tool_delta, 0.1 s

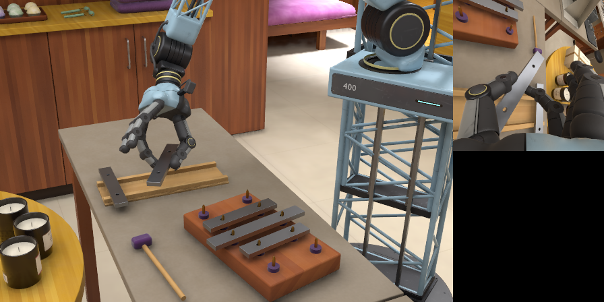R -140 569 1176, -3 62 -78, -80 -48 -36, 101, tips 0 -34 176, 30 90 178, 0 90 178, -30 2 173. Camera 682, 0 43 90, 100 0 0

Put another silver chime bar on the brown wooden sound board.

R527490509489493512485t500514496i500500500m500500500r500485491
